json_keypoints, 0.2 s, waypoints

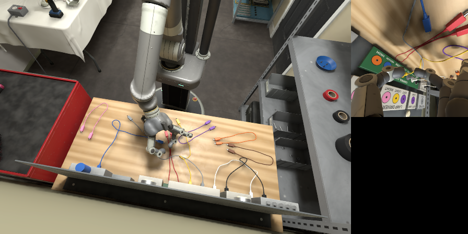R 556 141 939, 44 47 -77, -85 49 -19, 20, tips 0 -23 158, 30 125 157, 0 21 160, -30 118 163. Base. Camera 760 216 1666, -45 -11 -89, -30 95 3
{"arm": {"points": [504.1, 84.7, 1031.1, 573.5, 131.3, 942.8, 539.2, 151.0, 935.3], "thumb": [0.0, -22.8, 157.6], "index": [30.3, 124.8, 156.8], "middle": [0.0, 20.7, 160.3], "ring": [-30.3, 117.5, 163.2]}, "base": [0.0, 0.0, 0.000]}

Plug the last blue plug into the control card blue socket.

{"arm": {"points": [500.5, 34.9, 1011.9, 537.0, 86.2, 907.8, 497.7, 94.1, 905.6], "thumb": [0.0, -22.7, 158.1], "index": [30.3, 125.1, 156.6], "middle": [0.0, 21.3, 159.5], "ring": [-30.3, 124.4, 156.5]}, "base": [0.4, 0.0, 0.000]}
